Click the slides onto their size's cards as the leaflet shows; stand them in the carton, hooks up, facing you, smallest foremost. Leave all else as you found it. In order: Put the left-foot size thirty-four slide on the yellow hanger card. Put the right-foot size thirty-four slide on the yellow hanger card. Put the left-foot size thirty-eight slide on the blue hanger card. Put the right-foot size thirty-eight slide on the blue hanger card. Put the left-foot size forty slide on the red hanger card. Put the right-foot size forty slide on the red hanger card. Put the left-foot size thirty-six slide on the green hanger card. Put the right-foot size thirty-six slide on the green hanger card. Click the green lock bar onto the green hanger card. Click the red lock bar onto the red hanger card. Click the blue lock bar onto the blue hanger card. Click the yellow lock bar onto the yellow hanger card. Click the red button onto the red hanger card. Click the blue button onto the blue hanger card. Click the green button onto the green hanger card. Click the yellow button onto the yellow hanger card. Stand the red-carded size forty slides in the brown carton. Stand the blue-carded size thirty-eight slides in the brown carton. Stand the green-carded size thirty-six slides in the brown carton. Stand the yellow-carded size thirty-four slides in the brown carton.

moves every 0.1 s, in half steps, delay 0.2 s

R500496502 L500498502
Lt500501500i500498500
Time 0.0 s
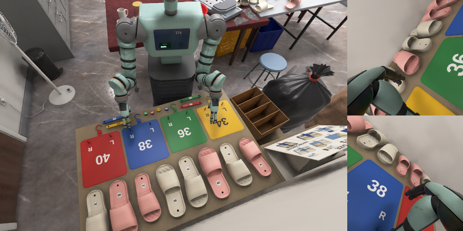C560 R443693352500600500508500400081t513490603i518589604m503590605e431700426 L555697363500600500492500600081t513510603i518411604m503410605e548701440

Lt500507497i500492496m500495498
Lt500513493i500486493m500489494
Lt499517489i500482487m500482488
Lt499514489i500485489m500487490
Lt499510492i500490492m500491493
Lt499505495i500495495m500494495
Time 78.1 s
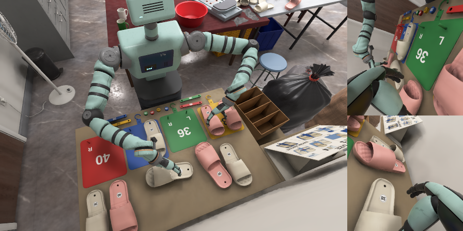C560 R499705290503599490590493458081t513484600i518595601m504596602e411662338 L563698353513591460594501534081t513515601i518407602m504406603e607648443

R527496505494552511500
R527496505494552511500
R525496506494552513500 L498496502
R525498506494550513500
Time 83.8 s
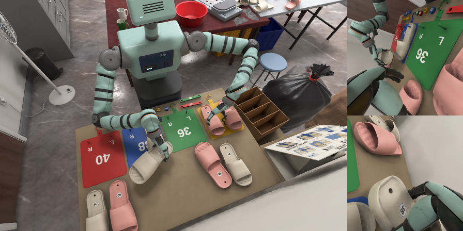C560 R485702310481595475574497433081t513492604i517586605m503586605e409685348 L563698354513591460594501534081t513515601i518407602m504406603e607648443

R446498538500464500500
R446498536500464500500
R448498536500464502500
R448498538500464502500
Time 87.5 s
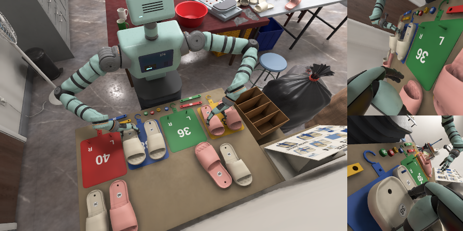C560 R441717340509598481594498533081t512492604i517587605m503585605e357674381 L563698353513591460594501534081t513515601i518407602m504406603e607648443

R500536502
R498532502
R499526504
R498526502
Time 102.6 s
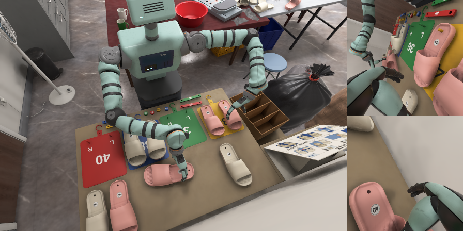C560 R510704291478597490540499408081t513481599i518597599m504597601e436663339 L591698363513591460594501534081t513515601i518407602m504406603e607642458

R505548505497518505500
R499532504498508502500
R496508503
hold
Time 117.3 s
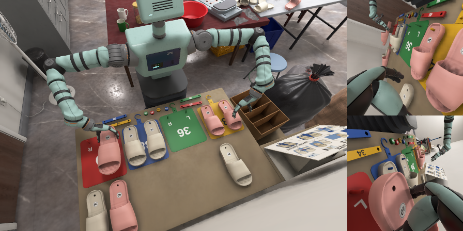C560 R415707329515588456595499531081t512488603i518586604m504587605e354646400 L600698366513591460594501534081t513515601i518407602m504406603e617642460

R498520502
hold
hold
hold
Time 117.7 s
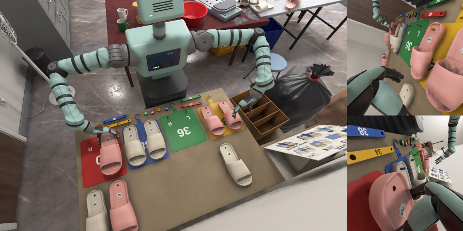C560 R413714329516589457594499533081t512488603i518586604m504587605e354651400 L600698366513591460594501534081t513515601i518407602m504406603e617642460

hold
hold
Rt500534503m499487500
R500496502
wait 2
R502502500
R504508499
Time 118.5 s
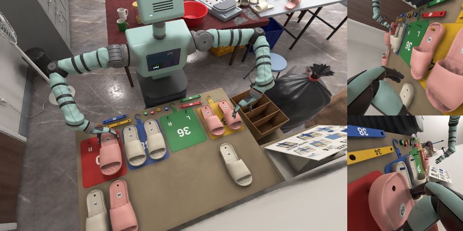C560 R413714329516589457594499533081t512488603i518586604m504587605e354651400 L600698366513591460594501534081t513515601i518407602m504406603e617642460

R502510502
R500510502
hold
R500498502
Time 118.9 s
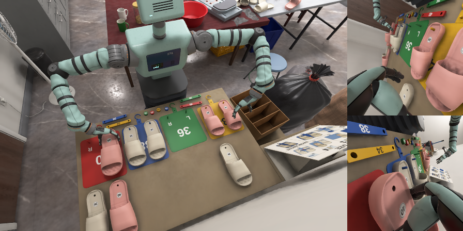C560 R414717329516589457594499533081t512488603i518586604m504587605e355653399 L600698366513591460594501534081t513515601i518407602m504406603e617642460

hold
hold
R498516502
R498536502
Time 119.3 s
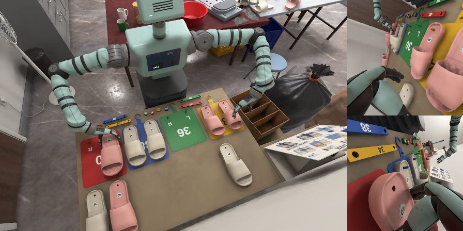C560 R414717329516589457594499533081t512488603i518586604m504587605e355654399 L600698366513591460594501534081t513515601i518407602m504406603e617642460

R500538502
R500530502
R500526502
R499526504
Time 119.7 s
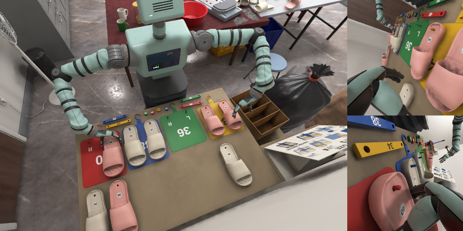C560 R414725329516589457594499533081t512488603i518586604m504587605e356659399 L600698366513591460594501534081t513515601i518407602m504406603e617642460

R498526502t502535503i500473502
R498522500500498502500
R500512500
R500502500
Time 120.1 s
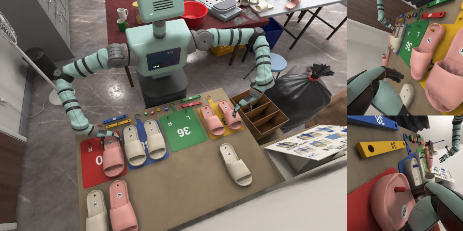C560 R414726329517588456594498533081t509488602i515586604m502587605e356662399 L600698367513591460594501534081t513515601i518407602m504406603e617642459

R500492500
R500484500e497480496
R500484502
hold
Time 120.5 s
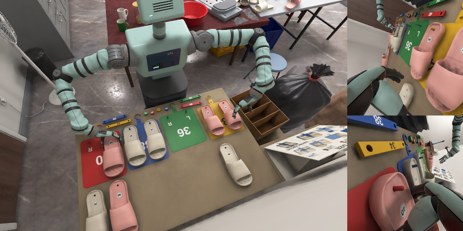C560 R414725329516589457594499534081t512488603i517586604m503587605e356660399 L600698366513591461594501534081t513515601i518407602m504406603e617642459

Rt499535503
hold
hold
R498502502t499519504i500485503m500493501
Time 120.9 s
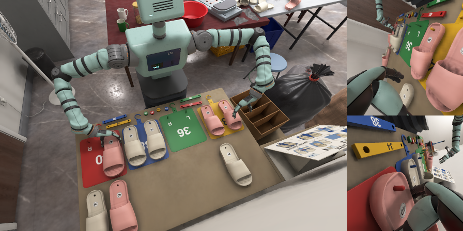C560 R414724329516589457594499534081t513488603i517586604m503587605e356658399 L600698366513591460594501534081t513515601i518407602m504406603e617642460

R498506502t500502500i500499500m500499500
R498504502t500499500i500501500m500501500
Rt500499500i500501500m500502500
Rt500499500i500501501m500502500
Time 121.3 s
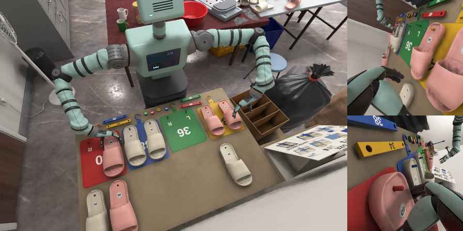C560 R414725329516589457594499534081t513487602i517587604m503588605e356659399 L600698366513591460594501534081t513515601i518407602m504406603e617642460

Rt500499499i500501500m500503499
Rt500497498i500507497m500507496
Rt500495497i500507496m500507496
Rt500498498m500504498
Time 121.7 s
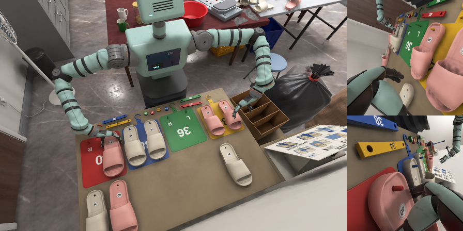C560 R414725329516589456594499534081t513483601i517591603m503590605e356659399 L600698366513591460594501534081t513515601i518407602m504406603e617642460

Rt500501500i501502499
Ri501499500
Rt502501501
Rt502501500
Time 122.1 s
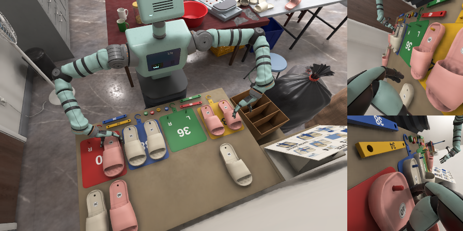C560 R414725329516589456594499534081t513481599i518597600m503596602e356659399 L600698366513591460594501534081t513515601i518407602m504406603e617642460

R500482502t499501500
R500452502
R504426499t498498499i500502499m500502499
R513410494
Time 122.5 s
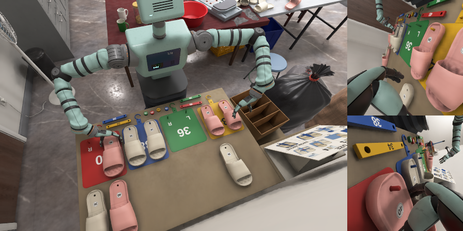C560 R414722329516589456594499534081t514483600i518596600m503596602e356658399 L600698366513591460594501534081t513515601i518407602m504406603e617642460

R533416480500500498500t500498499e503446473
R562446462
R581474451498500498500
R586488446496500499500
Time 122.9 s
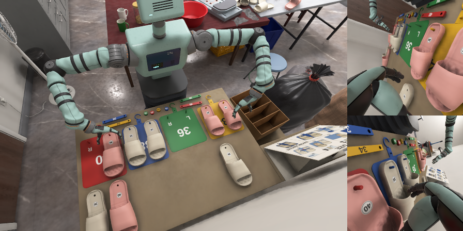C560 R419705326516588456594499533081t513482599i518597599m503597601e355647396 L600698366513591460594501534081t513515601i518407602m504406603e617642460

R588494446495500497500
R590496447
R592496447497500496500
R592496447
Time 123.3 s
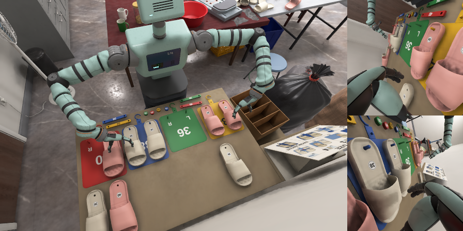C560 R438704314517588455594499533081t513481599i518597599m503598601e362651380 L600698366513591460594501534081t513515601i518407602m504406603e617642460

R592496447496500499500
R592496447495500497500
R592496447495500497500
R592498447
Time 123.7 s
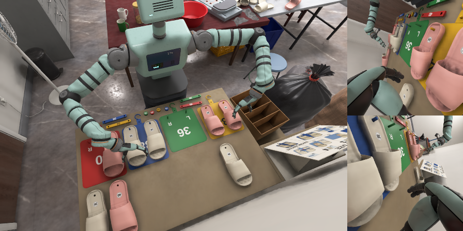C560 R458703301518587454594498533081t513481599i518598599m503598601e376662365 L600698366513591460594501534081t513515601i518407602m504406603e617642460

R592498447496500499500
R592496447
R585498452496500499500
R572502461
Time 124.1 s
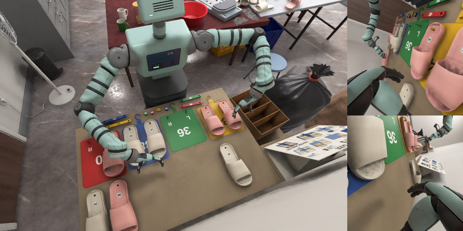C560 R478704289520586452594497534081t513481599i518598599m503598601e394668352 L600698366513591460594501534081t513515601i518407602m504406603e617642460

R552504472496500499500
R525500489
hold
hold
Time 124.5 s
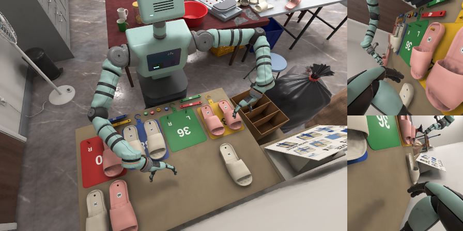C560 R492704281520585451594497534081t513481599i518598599m503598601e412669345 L601698366513591460594501534081t513515601i518407602m504406603e617642460

hold
B500498500
B500489500
B500476500
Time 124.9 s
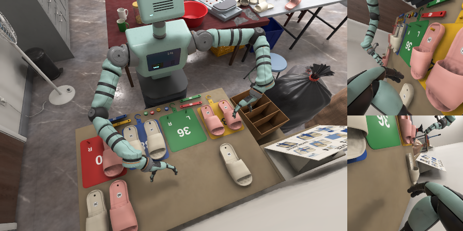C560 R492704281520584450594497534081t513481599i518598599m503598601e412669345 L600698366513591460594501534081t513515601i518407602m504406603e617642460

B500463501
R485500497 B500453501
B501445501
B501440500
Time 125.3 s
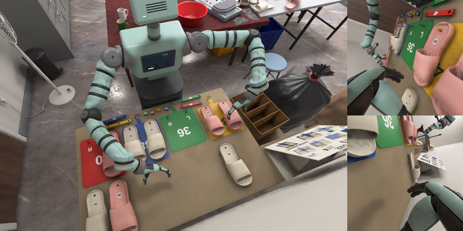C560 R482704277520584450594498534081t513481599i518598599m503598601e403670342 L589698362513591460594501534081t513515601i518407602m504406603e608641457

B500439500
B500440501
B501445501
B500454500
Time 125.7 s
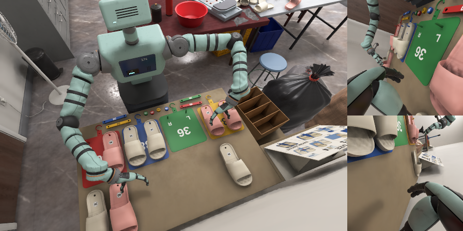C560 R456705268521584451594497534081t513481599i518598599m503598601e380670333 L564698353513591461594501534081t513515601i518407602m504406603e584642448

B500464500
B500476500
B500489500
hold
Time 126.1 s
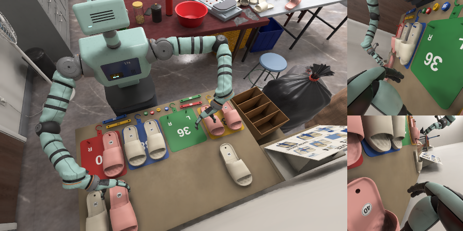C560 R438705261521584451594497534081t513481599i518598599m503598601e360670326 L546697347514591461594501534081t513515601i518407602m504406603e564642442

hold
hold
hold
hold
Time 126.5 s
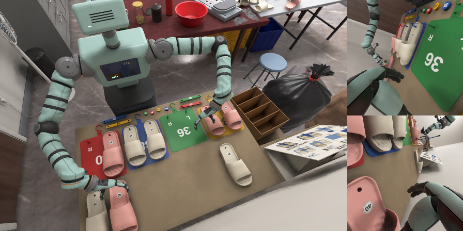C560 R438704261520584450594498534081t513481599i518598599m503598601e358669325 L546698347513591460594501534081t513515601i518407602m504406603e562642441

Re508508501
Re515522505
Re522534508
Re524536510
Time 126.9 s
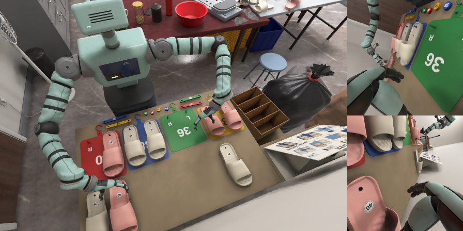C560 R437704261521584450594497534081t513481599i518598599m503598601e358670326 L545698347513591460594501534081t513515601i518407602m504406603e562642441

Re522528508
hold
hold
hold
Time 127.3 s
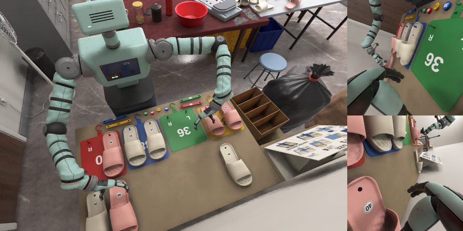C560 R438704261521584451594497534081t513481599i518598599m503598601e362677328 L546698347513591460594501534081t513515601i518407602m504406603e562642441

R496526503
R496556501
R496572501500502500500
R496576503
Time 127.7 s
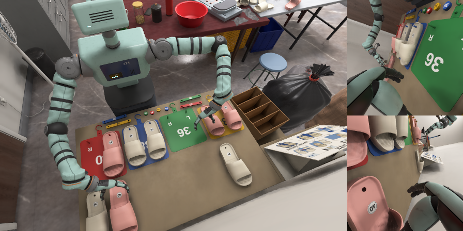C560 R438709261521584451594497534081t513481599i518598599m503598601e362678329 L545698347513591460594501534081t513515601i518407602m504406603e562642441

R496562503
R496544503
R496522503
hold
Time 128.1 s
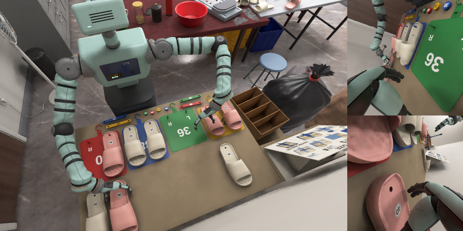C560 R437724261520585451594497534081t513481599i518598599m503598601e365685332 L545698347513591460594501534081t513515601i518407602m504406603e562642441

R498498502
Rt500503502i500497502m500497502
Rt500508504i500492505m500491504
R498496500t500511505i500488506m500487504
Rt500510504i500486504m500488502
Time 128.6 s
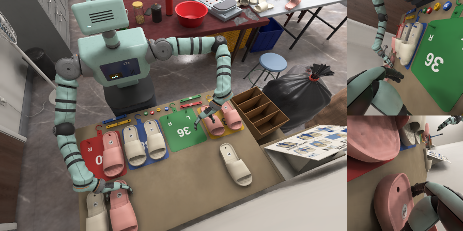C560 R437726261520585450594497534081t513482599i518597600m503597601e366686332 L545698347513591460594501534081t513515601i518407602m504406603e562642441

Rt500499499i500496501m500490501
Rt501507502i499496502m500497501
Rt501521504i499491503m500493501
Rt501534504i499482504m500490501
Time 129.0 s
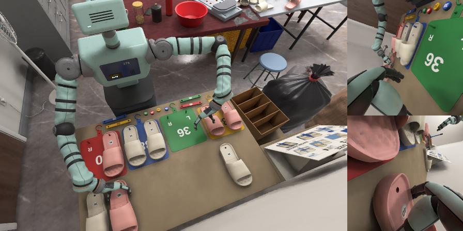C560 R437726261520585450594497534081t512485601i518588604m503587605e366686332 L545698347513591460594501534081t513515601i518407602m504406603e562642441

Rt500535503i500478505m500487501
hold
hold
Ri500477504
R498496502
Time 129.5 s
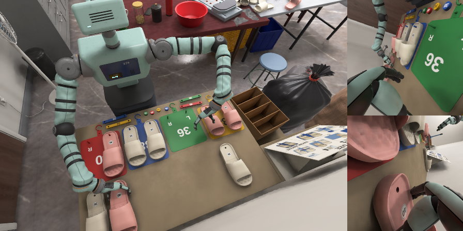C560 R437726261520585451594497533081t513489603i518590604m503587605e366686332 L545698347513591460594501534081t513515601i518407602m504406603e562642441

hold
R498494500
R498490500
R498484502
R498480502
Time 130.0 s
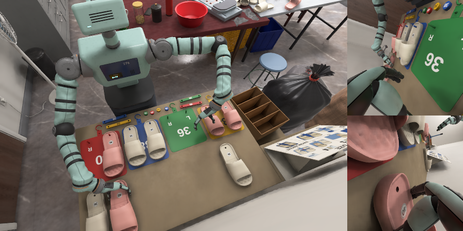C560 R437725261520585451594497533081t513490603i518589604m503588605e365686332 L545698347513591460594501534081t513515601i518407602m504406603e562642441

R498480502
R498486502m500484500
hold
hold
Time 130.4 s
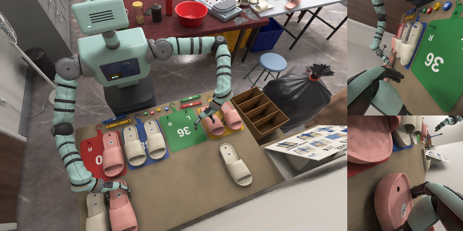C560 R437722261520585451594497533081t513490603i518590604m504588605e365685332 L545698347513591460594501534081t513515601i518407602m504406603e562642441

hold
hold
hold
R496496503
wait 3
R498464502
R497430505
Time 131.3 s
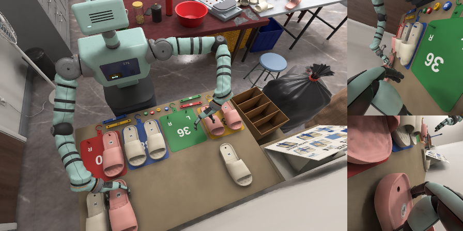C560 R437722261520585451594497533081t513490603i518590604m504588605e364685332 L545698347513591460594501534081t513515601i518407602m504406603e562642441

R486414515
R472414527
R452440549498500498500
R435472569t499532502i501476505m498484500
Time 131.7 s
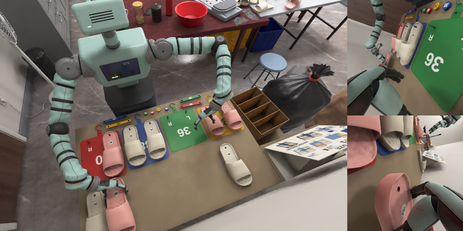C560 R436710262520585450594497533081t513490603i518590604m504588605e360681330 L546698347513591460594501534081t513515601i518407602m504406603e562642441

R428490576
R427496578498498500500
R427500578
R427500578
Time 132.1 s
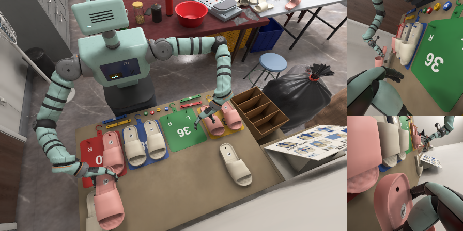C560 R424702276520584449594498533081t513490603i519591603m504588605e342680337 L545698347513591460594501534081t513515601i518407602m504406603e562642441

R427498580500498500500
R427498580498498500500
R427500578e431482581
R427500578500500500500e437482589
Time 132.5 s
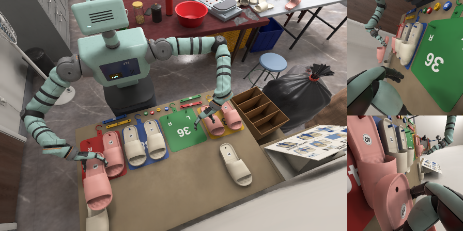C560 R408702293520583448594498534081t513490603i519591603m504588605e322677351 L545698347513591460594501534081t513515601i518407602m504406603e562642441

R427500578498500500500
R430504576
R444526561
R461550542500500500500
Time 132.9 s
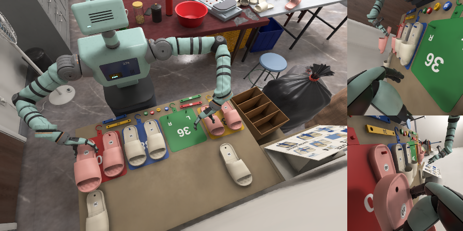C560 R392702310520582446594499534081t513490603i519591604m504588605e307672371 L545698347513591460594501534081t513515601i518407602m504406603e562642441

R480550522
R493538507
R498520502
hold
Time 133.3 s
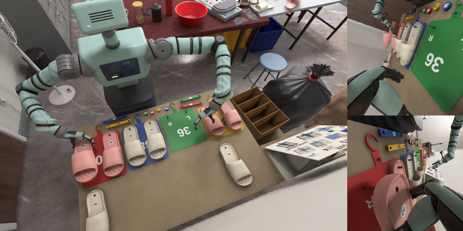C560 R383711319521582446594499534081t513490603i519591604m503588605e304675386 L545698347513591460594501534081t513515601i518407602m504406603e562642441

hold
R498496502
hold
R502502500504500501500
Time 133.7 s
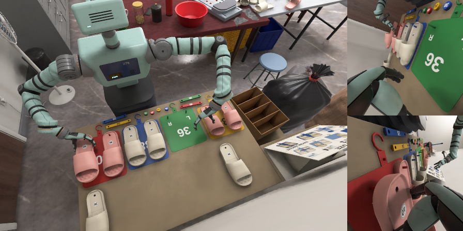C560 R383714319520582446594499534081t513490603i519591604m503588605e304677387 L545698347513591460594501534081t513515601i518407602m504406603e562642441

R504506497509502503500
R502510498507502503500
R498510502
R499504504
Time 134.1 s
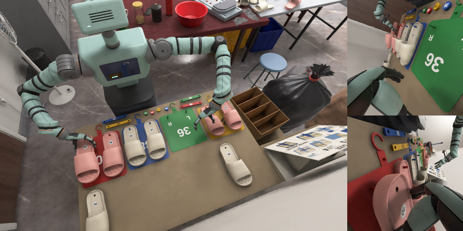C560 R383715319519584449594499534081t513490603i519591604m503588605e305676384 L545698347513591460594501534081t513515601i518407602m504406603e562642441

R498500502
hold
hold
hold
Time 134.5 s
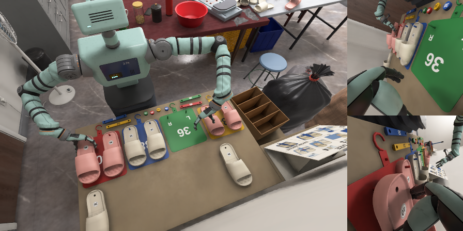C560 R383717319518585450594499533081t513490603i519591604m503588605e305677384 L545698347513591460594501534081t513515601i518407602m504406603e562642441

Rt500531502i499474505m500485500
R500506502
R500526502
R498536502
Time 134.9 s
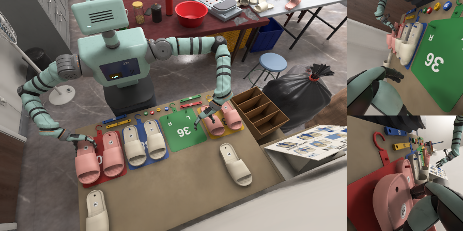C560 R383717319518585450594499533081t513490603i519590604m504588605e305677384 L545698347513591460594501534081t513515601i518407602m504406603e562642441

R498534502e514530510
R500528502
R500526502
R498528502
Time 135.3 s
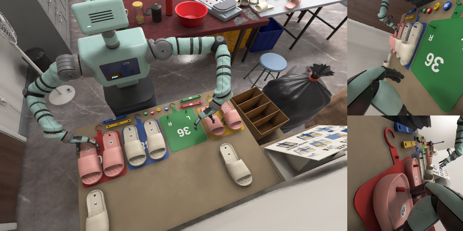C560 R383725319519585450594499533081t513490603i518590604m504588605e307682386 L545698347513591460594501534081t513515601i518407602m504406603e562642441

Rt503533502i500475505m501486501
R500516498
R500506498
R500496498
